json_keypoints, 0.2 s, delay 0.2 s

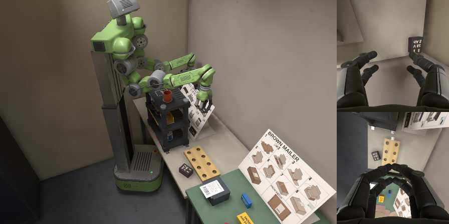R 558 -324 1160, 0 0 -100, 76 65 0, 0, tips 18 -8 146, 18 5 146, -18 6 146, -18 -7 146. L 460 441 902, -5 13 -99, -34 93 14, 70, tips 19 43 147, 18 -43 146, -18 -43 147, -18 43 146. Base. Camera 477 -1442 2022, -9 78 -62, 100 10 -3
{"right": {"points": [558.1, -324.2, 1279.8, 550.2, -330.5, 1159.8, 565.4, -317.5, 1159.8], "thumb": [18.3, -8.5, 145.9], "index": [18.4, 4.5, 146.1], "middle": [-18.4, 5.7, 146.0], "ring": [-18.4, -7.5, 145.9]}, "left": {"points": [466.2, 425.5, 1021.1, 444.6, 483.3, 908.8, 474.9, 399.3, 895.9], "thumb": [18.7, 43.2, 146.8], "index": [18.4, -43.1, 146.4], "middle": [-18.4, -42.8, 146.6], "ring": [-18.4, 43.1, 146.4]}, "base": [0.0, 0.0, 0.000]}

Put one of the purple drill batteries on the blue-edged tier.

{"right": {"points": [558.0, -324.0, 1279.9, 550.0, -330.4, 1159.9, 565.2, -317.4, 1159.9], "thumb": [18.3, -6.0, 145.0], "index": [18.4, 1.5, 144.2], "middle": [-18.4, 2.5, 144.2], "ring": [-18.4, -4.2, 144.2]}, "left": {"points": [434.4, 501.0, 962.4, 409.2, 560.9, 851.8, 445.1, 479.0, 836.4], "thumb": [18.7, 43.4, 146.9], "index": [18.4, -43.6, 146.4], "middle": [-18.4, -43.2, 146.6], "ring": [-18.4, 43.6, 146.4]}}
